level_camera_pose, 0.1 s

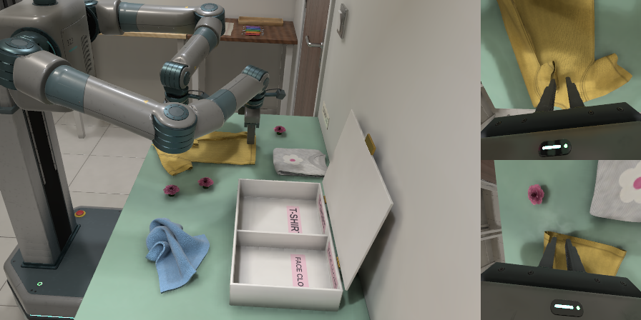R 62 695 1241, 1 94 34, -4 34 -94, 23. L -169 695 1189, 0 98 20, -4 20 -98, 26. Base. Camera 723, 2 54 84, 100 -4 0
R515674560501594534496534406023 L458674547500598520496520402026 B500500500

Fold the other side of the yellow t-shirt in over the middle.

R515674558501598521496521402023 L457674544500599510496510401028
